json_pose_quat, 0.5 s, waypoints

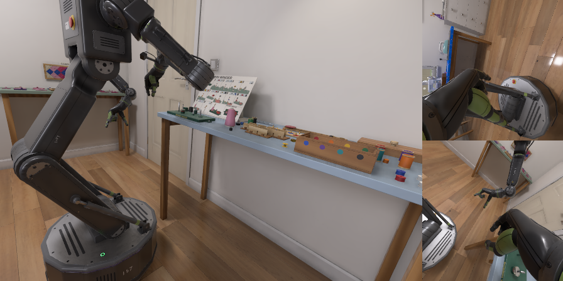R 262 2 924, 0 0 -100, 0 100 0, 12, tips 15 28 124, 15 67 125, 6 44 74, -10 40 66, -21 39 59. L 193 291 702, -13 -46 -88, 89 -45 11, 72, tips 15 12 123, 15 -105 124, 6 -43 75, -10 -40 66, -21 -39 60. Base. Camera -280 -934 1005, 72 64 -28, 68 -72 9
{"right": {"position": [0.262, 0.002, 0.924], "rotation": [0.001, 0.000, 1.000, -0.002], "gripper": 0.012, "thumb": [0.015, 0.028, 0.124], "index": [0.015, 0.067, 0.125], "middle": [0.006, 0.044, 0.074], "ring": [-0.010, 0.040, 0.066], "little": [-0.021, 0.039, 0.059]}, "left": {"position": [0.193, 0.291, 0.702], "rotation": [0.170, 0.832, 0.497, -0.177], "gripper": 0.072, "thumb": [0.015, 0.012, 0.123], "index": [0.015, -0.105, 0.124], "middle": [0.006, -0.043, 0.075], "ring": [-0.010, -0.040, 0.066], "little": [-0.021, -0.039, 0.060]}, "base": [0.000, 0.000, 0.000]}

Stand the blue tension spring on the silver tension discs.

{"right": {"position": [0.261, 0.003, 0.924]}, "left": {"position": [0.073, 0.379, 0.565], "rotation": [0.022, 0.798, 0.602, -0.013], "index": [0.015, -0.106, 0.124], "middle": [0.006, -0.043, 0.074], "ring": [-0.009, -0.040, 0.066], "little": [-0.021, -0.038, 0.060]}}
